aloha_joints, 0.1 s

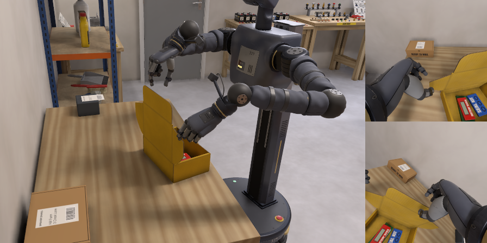R joints 88 -2 -62 78 36 -96 63, 622 94 359, 18 5 -98, 98 1 18, 26, tips 15 18 124, 15 75 125, 6 44 75, -10 40 66, -22 39 59. L joints 73 65 -67 93 84 -51 46, 625 297 242, 7 -52 -85, -99 -14 1, 24, tips 15 -19 124, 15 -73 125, 6 -44 75, -10 -40 66, -21 -39 59. Torso joints 680. Base. Camera 1164 1114 778, -48 -76 -45, -85 52 4
[1.275, 1.134, -1.176, 1.631, 1.460, -0.882, 0.797, 0.25, 0.015, -0.019, 0.124, 0.015, -0.073, 0.125, 0.006, -0.044, 0.075, -0.010, -0.040, 0.066, -0.021, -0.039, 0.059, 1.528, -0.026, -1.086, 1.354, 0.628, -1.679, 1.105, 0.27, 0.015, 0.018, 0.124, 0.015, 0.075, 0.125, 0.006, 0.044, 0.075, -0.010, 0.040, 0.066, -0.022, 0.039, 0.059, 0.680, 0.000, 0.000, 0.000]

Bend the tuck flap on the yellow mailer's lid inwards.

[1.275, 1.133, -1.176, 1.630, 1.460, -0.882, 0.796, 0.25, 0.015, -0.019, 0.124, 0.015, -0.074, 0.125, 0.006, -0.044, 0.075, -0.010, -0.041, 0.066, -0.022, -0.039, 0.059, 1.506, -0.026, -1.098, 1.350, 0.613, -1.657, 1.107, 0.19, 0.016, 0.027, 0.123, 0.016, 0.067, 0.124, 0.006, 0.044, 0.073, -0.010, 0.040, 0.065, -0.021, 0.039, 0.058, 0.680, 0.000, 0.000, 0.000]
